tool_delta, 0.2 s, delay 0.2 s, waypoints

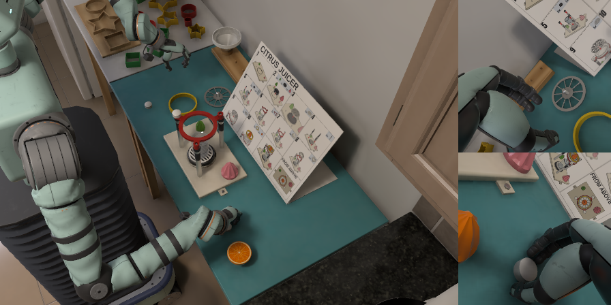R -14 1187 601, 0 100 0, 66 0 75, 36, tips 13 15 105, 18 64 105, 3 64 105. L -175 1007 1084, 0 100 0, -92 0 -39, 36, tips 12 -15 104, 17 -64 105, 3 -64 105. Base. Camera 1999, -1 81 59, 100 1 0

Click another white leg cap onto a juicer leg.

R500500499501501501487t500508500i500493500m500495500 L501500499500500500501t500500500i500500500m500500500 B501500500
